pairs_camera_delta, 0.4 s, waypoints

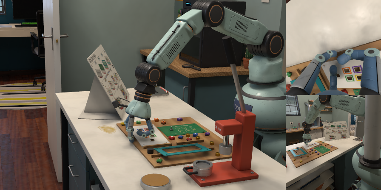R -41 164 1568, -24 96 11, 51 3 86, 12, tips 0 3 145, 16 10 108, -17 10 109. Base. Camera 590, 2 -96 -26

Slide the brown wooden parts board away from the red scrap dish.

position x=+35 y=+11 z=+16 rotation rx=+2.2 ry=+1.1 rz=-3.0 grip=+4 thumb thumb_x=+0 thumb_y=+5 thumb_z=-3 index index_x=+0 index_y=+0 index_z=+0 middle middle_x=+0 middle_y=+0 middle_z=+0 | base forward=+0 left=+0 turn_left=+0.0
